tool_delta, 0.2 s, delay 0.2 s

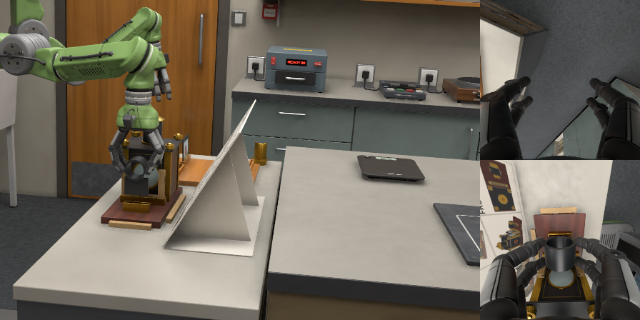R -216 414 1495, 0 100 0, -99 0 11, 45, tips 19 -30 146, 18 30 146, -18 30 146, -18 -30 146. L -255 371 2297, 19 98 6, -29 0 96, 93, tips 18 54 147, 18 -54 146, -18 -54 147, -18 54 147. Base. Camera 543, 1 25 97, 100 -6 0

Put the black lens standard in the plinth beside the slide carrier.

R499501504500500500485t500511497i500481495m500481495r500518495 L500500500500500500501t500500500i500500500m500500500r500500500 B500500500
